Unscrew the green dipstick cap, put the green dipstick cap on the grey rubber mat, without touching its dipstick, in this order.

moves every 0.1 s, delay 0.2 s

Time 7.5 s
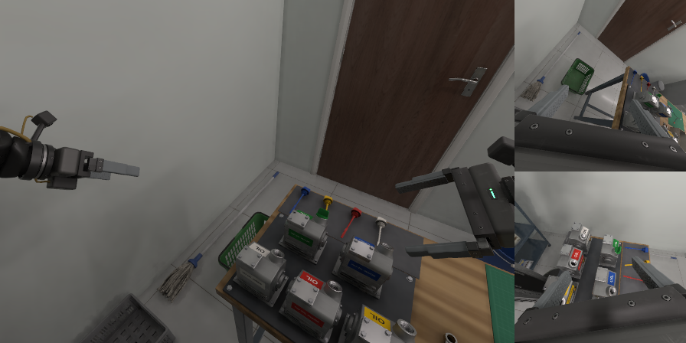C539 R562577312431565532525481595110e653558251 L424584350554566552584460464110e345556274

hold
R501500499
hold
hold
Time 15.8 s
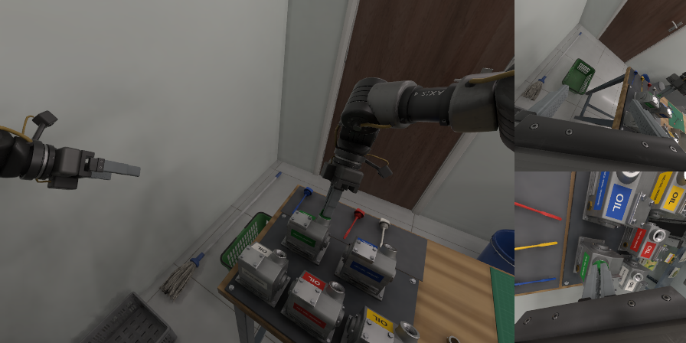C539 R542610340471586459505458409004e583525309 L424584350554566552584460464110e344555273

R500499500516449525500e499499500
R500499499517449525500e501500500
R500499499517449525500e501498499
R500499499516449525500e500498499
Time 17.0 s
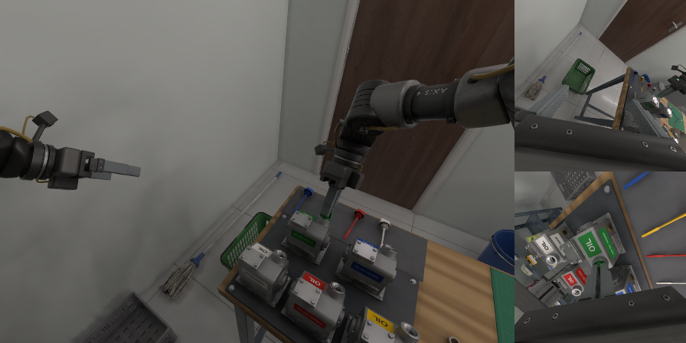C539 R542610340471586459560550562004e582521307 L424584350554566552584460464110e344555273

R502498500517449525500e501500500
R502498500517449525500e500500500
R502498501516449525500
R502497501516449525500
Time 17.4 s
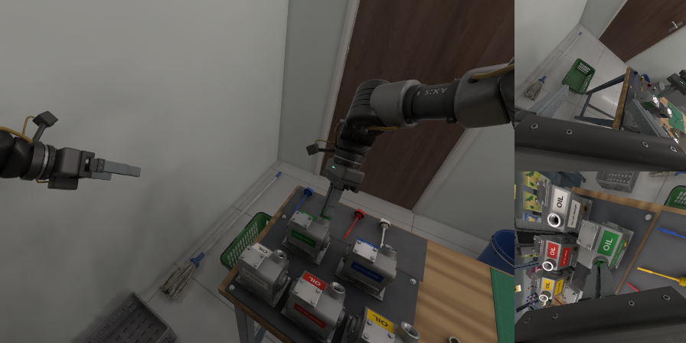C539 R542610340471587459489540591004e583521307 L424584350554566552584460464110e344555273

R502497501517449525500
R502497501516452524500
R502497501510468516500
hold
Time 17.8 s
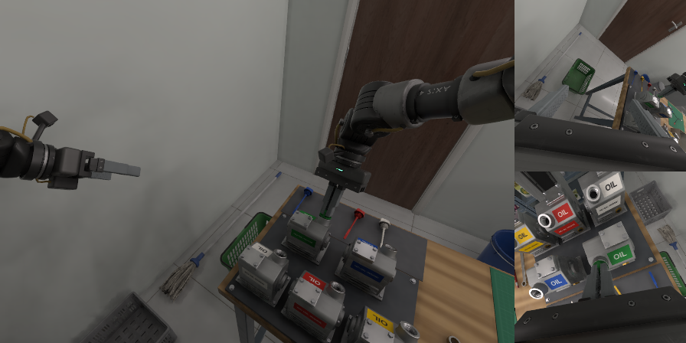C539 R542610340471587459424505565004e581518307 L424584350554566552584460464110e344555273

hold
hold
R502497502500500500533
hold
hold
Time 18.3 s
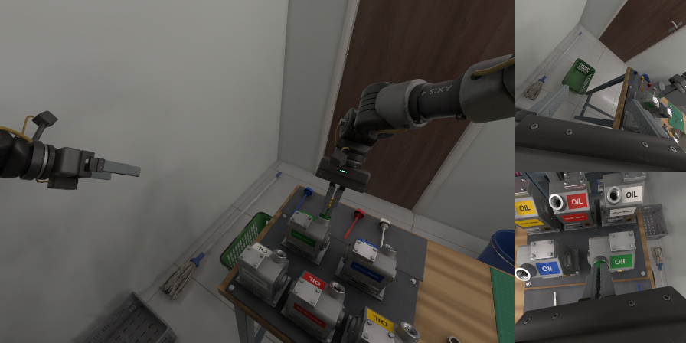C539 R542610340471586459413494548004e581517306 L424584350554566552584460464110e344555273

hold
hold
hold
R500500499496511495500
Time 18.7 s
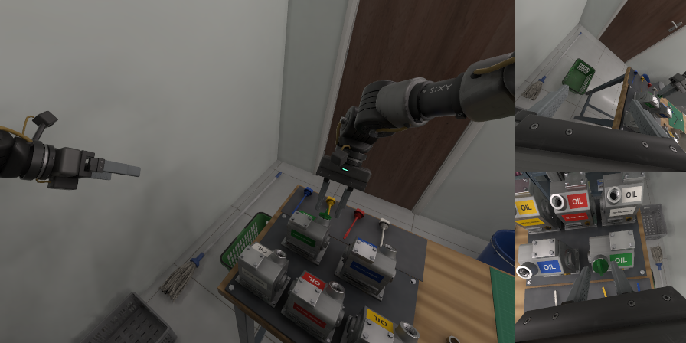C539 R543609341471587459412494548037e580516306 L424584350554566552584460464110e344555273

R500500499490530485500
R500500500485546478500
R500500500483553475500
R500500500483553475500
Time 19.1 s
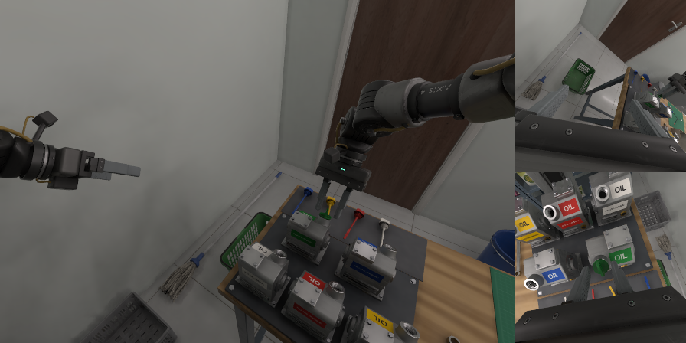C539 R543609340471586459427509568037e581517306 L424584350554566552584460464110e344555273

R500500499482553474500
R500500500482553474500
R500501500483553474500
R500500500483552474500
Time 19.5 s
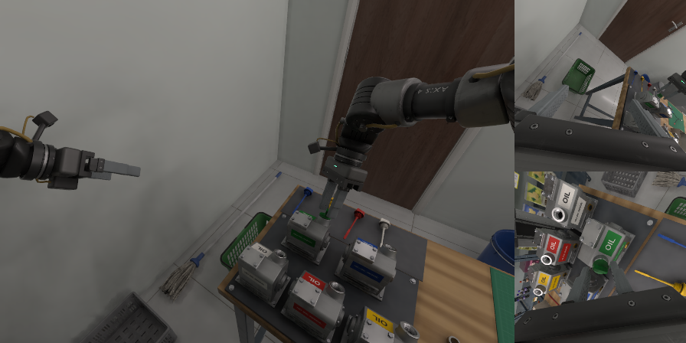C539 R543609341471586459498543590037e583522308 L424584350554566552584460464110e344555273

R501500499483552474500
R500500499483553475500
R500500499483554474500e502508502
R500500500482553474500e499503501
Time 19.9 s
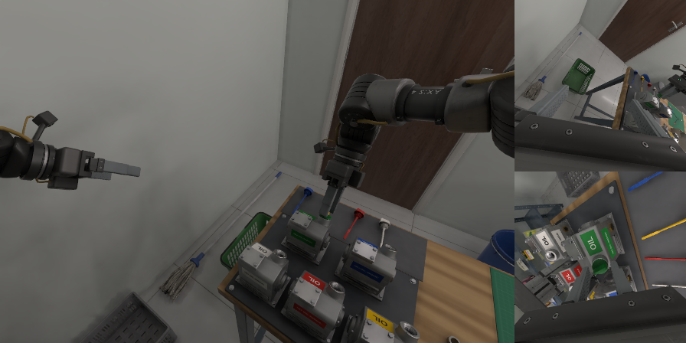C539 R543609340471587459570548553037e583527309 L424584350554566552584460464110e344555273

R500500500482553474500e497499500
R500501500482553475500e499500500
R500500500483553475500
R500500500483553474500e501501500
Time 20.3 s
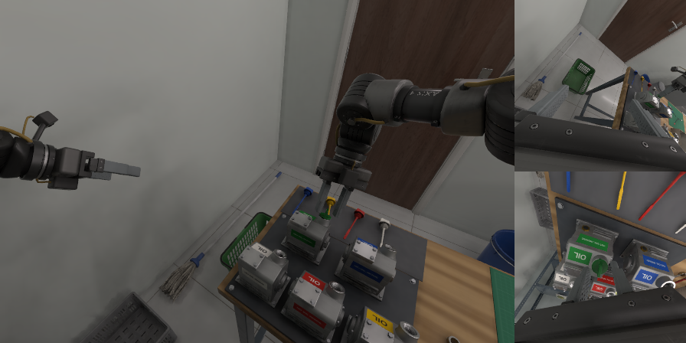C539 R543609340471586459595522480037e583529310 L424584350554566552584460464110e344555273

R500500499483552474500e499499500
R500500499482552474500e499496499
R500500499482553474500e499499500
R500500500483554474500e500500500
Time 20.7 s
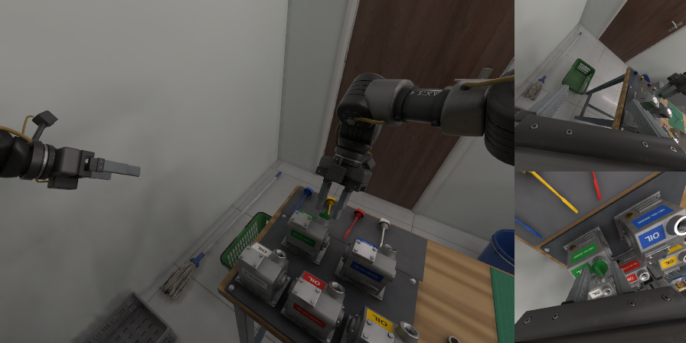C539 R542610340471586459559482421037e583529310 L424584350554566552584460464110e344555273

R500500500483554474500e501500500
R501500500483553475500e501500500
R501500500482553475500e500501500
R500500500482553474500e500502500
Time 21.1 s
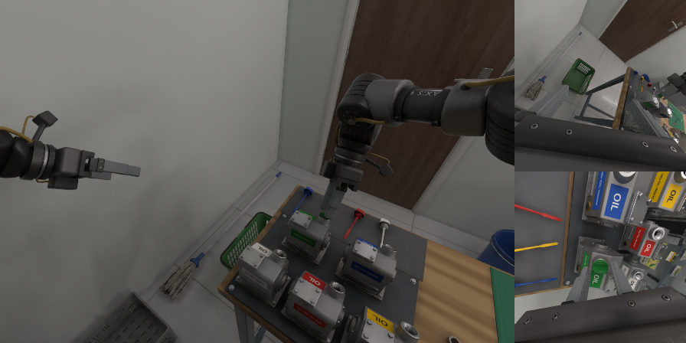C539 R543610340471586459482453414037e583529310 L424584350554566552584460464110e344555273

R499500500483553474500e500501500
R500500500483553474500e501500500
R500500499483553474500e501500500
R500500499482554475500e500503501
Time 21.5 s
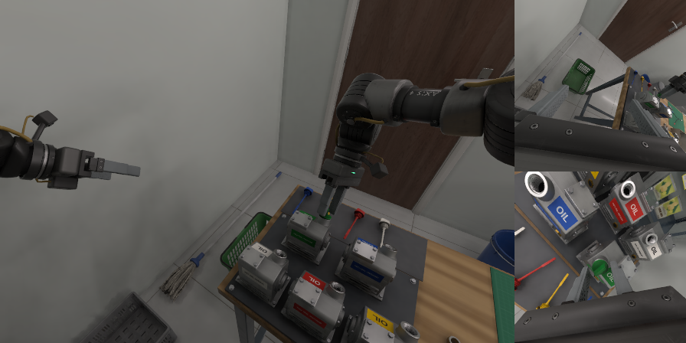C539 R542610340471587459418456463037e583529310 L424584350554566552584460464110e344555273

R500500500483553475500e501505501
R500500500486542480500
R500500500492523489500
hold
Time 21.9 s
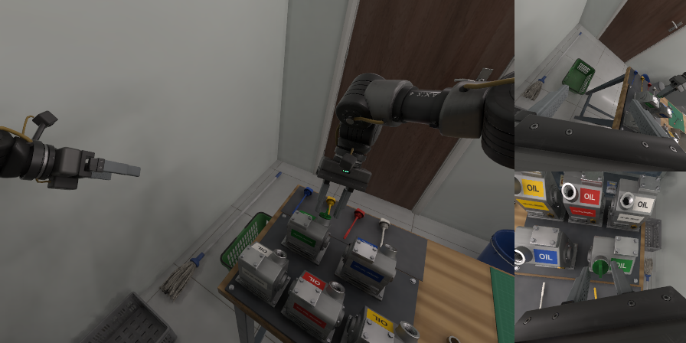C539 R543610340471586459408487537037e583530310 L424584350554566552584460464110e344555273

hold
R501500499500500500463
hold
hold
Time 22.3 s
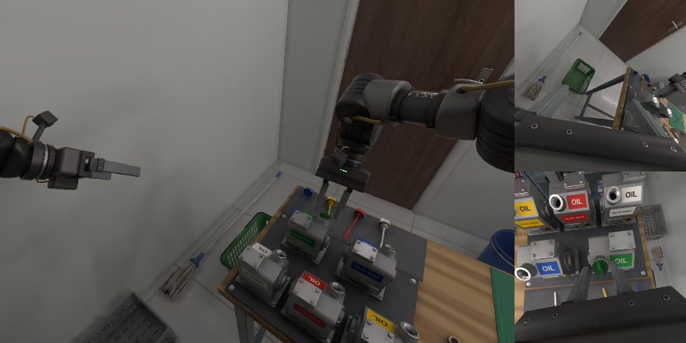C539 R542610340471586458413494549037e583532311 L424584350554566552584460464110e344555273

hold
hold
hold
hold
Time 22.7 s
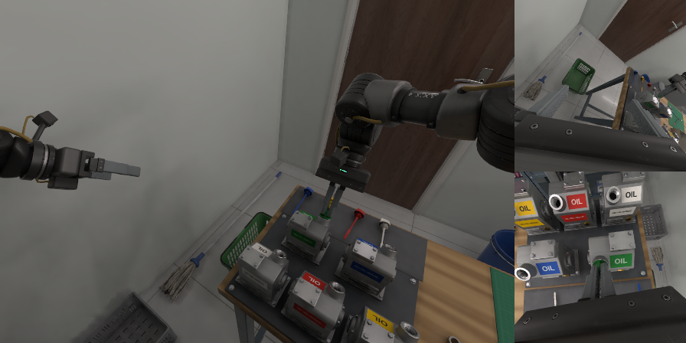C539 R542610340471586458413494549004e583532310 L424584350554566552584460464110e344555273

hold
R501500500504489505500
R501500500510470514500
R501499500515454522500
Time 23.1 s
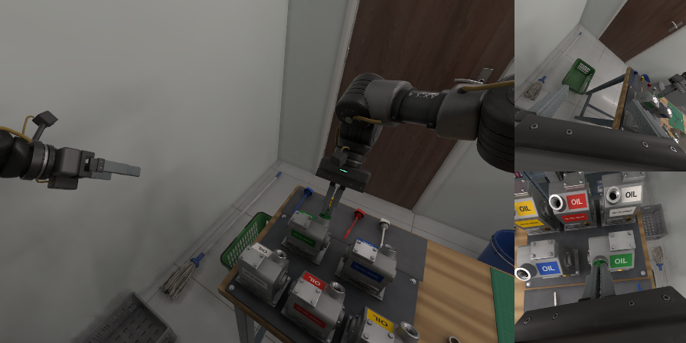C539 R542610340471586459413493548004e583532310 L424584350554566552584460464110e344555273

R501499500518447525500
R501499500518446526500e500481494
R501499500518446526500
R501499500518446526500
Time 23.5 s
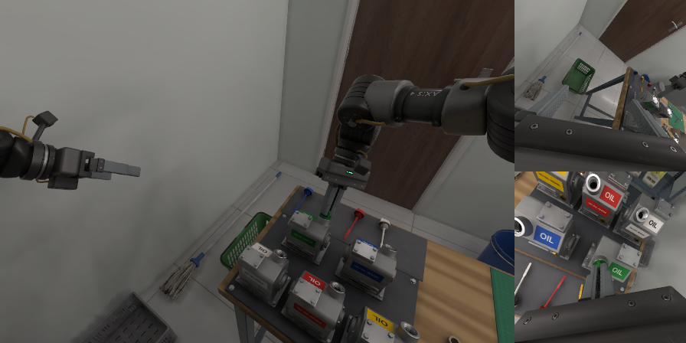C539 R542610340471586458408463488004e583528310 L424584350554566552584460464110e344555273

R501499500518447526500
R501499500518446527500e501492497
R501499500518447526500e502497499
R501499500518447526500e503501500
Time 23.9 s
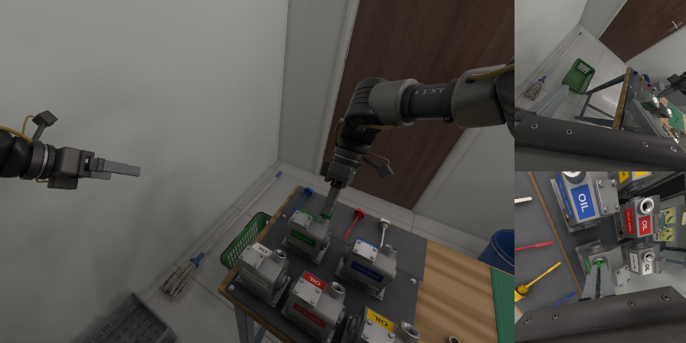C539 R542610340472586458458450424004e582522308 L424584350554566552584460464110e344555273

R501499500518447527500
R501499500517447527500e502500499
R501499500517447526500e501501500
R501499500517447526500
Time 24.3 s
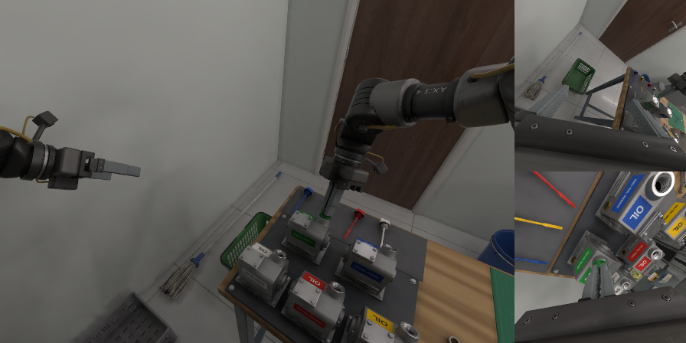C539 R542610340472587459536470412004e582521307 L424584350554566552584460464110e344555273

R501499500517446527500e501500500
R501499500517446526500e500500500
R501499500517447526500e500502501
R501499500517447526500e500500500
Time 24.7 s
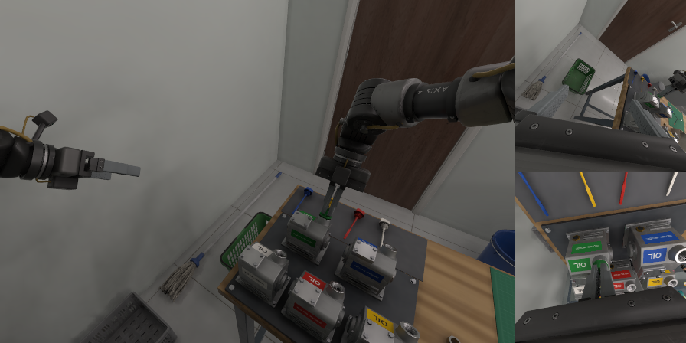C539 R543610341471587459590510458004e582521307 L424584350554566552584460464110e344555273

R501499500517447526500e499500500
R501499500517447526500e499500500
R501499500517446526500e499500500
R501499500517446526500e499499500
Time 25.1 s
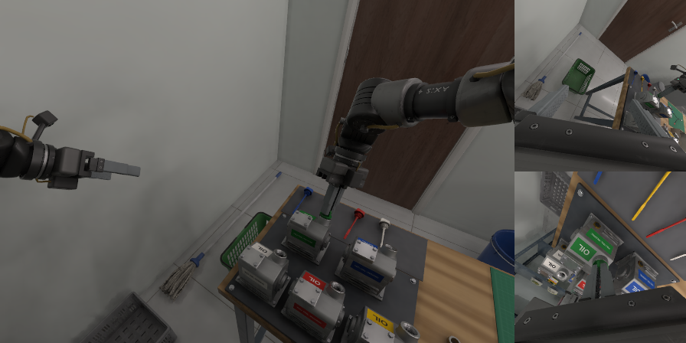C539 R543609341471587459585543531004e583521307 L424584350554566552584460464110e344555273

R501499500517446526500e499499500
R501498500517447526500e499499500
R501498500517447526500e499499500
R501498500517447525500e499497499
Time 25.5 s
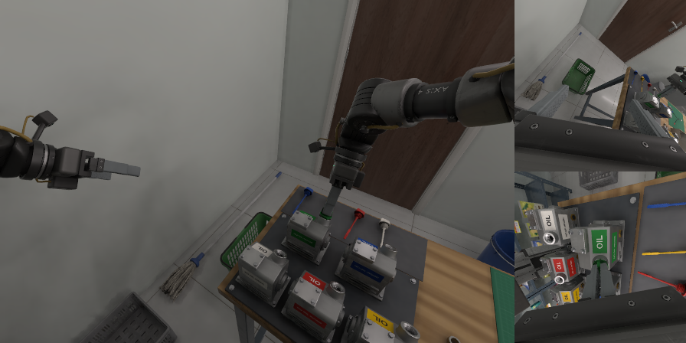C539 R543609341471586459523548585004e582521307 L424584350554566552584460464110e344555273

R501498501517447526500
R501497501517447526500
R501497501518447526500
R502497501514458521500
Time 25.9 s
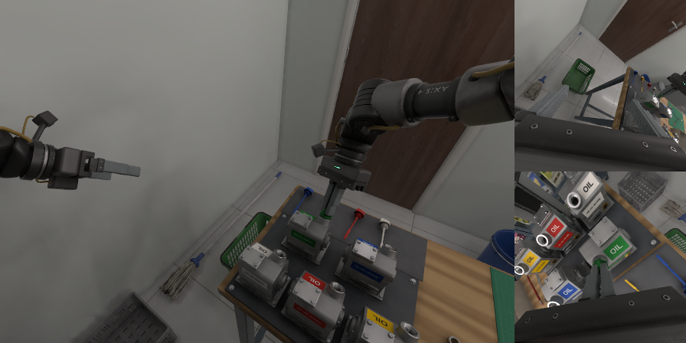C539 R543609341471586459446521582004e582520307 L424584350554566552584460464110e344555273

R502497501508477511500
hold
hold
R502497501500500500500
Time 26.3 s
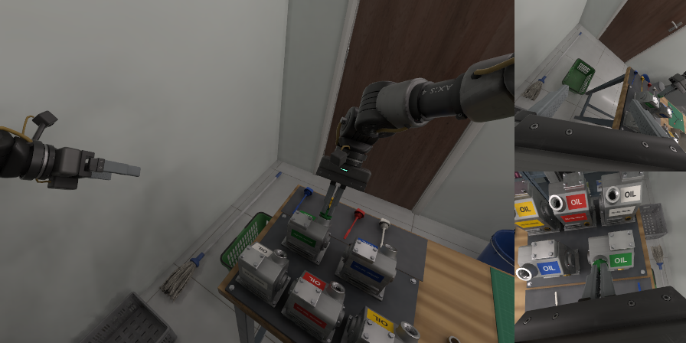C539 R543609341471586459413494549004e581517306 L424584350554566552584460464110e344555273

hold
R501497501500500500533
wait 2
R501498500
hold
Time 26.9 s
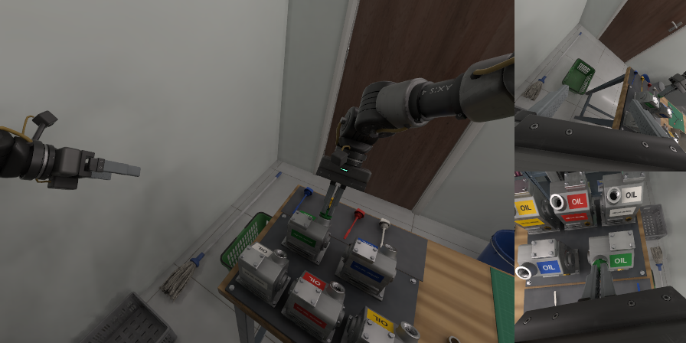C539 R543609341471586459413493548011e581516306 L424584350554566552584460464110e344555273

hold
R500500500499504498500
R500500500493520490500
R500500499487539481500
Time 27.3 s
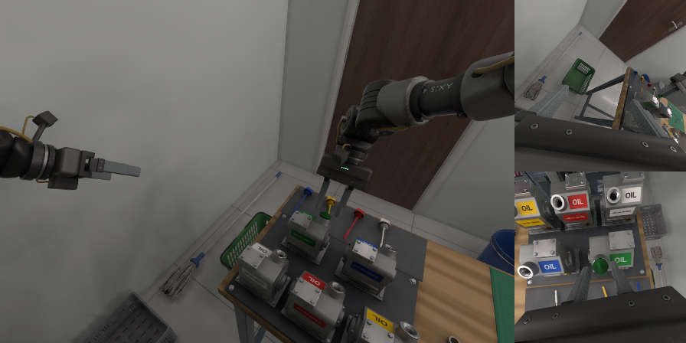C539 R543609341471586459413494548037e580516306 L424584350554566552584460464110e344555273

R500501499483550476500
R500500500483553474500
R500500500483553474500
R500500500483553474500
